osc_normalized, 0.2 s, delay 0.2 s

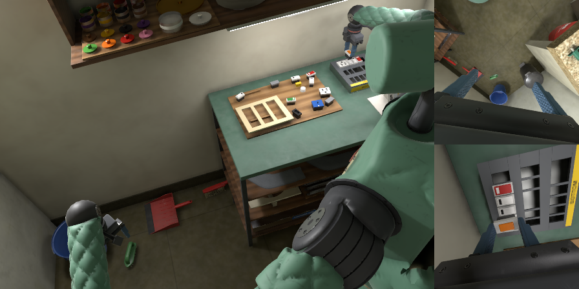R 581 -987 940, 1 0 -100, -85 53 0, 45. L 648 498 1094, 0 0 -100, 0 100 0, 110. Base. Camera 17 539 2076, 49 -43 -76, -76 -64 -12

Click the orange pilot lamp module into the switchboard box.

[-0.099, -0.141, -0.058, 0.001, 0.012, -0.022, 0.37, 0.000, 0.000, 0.000, 0.000, 0.000, 0.000, -1.00, 0.000, 0.000, 0.000]
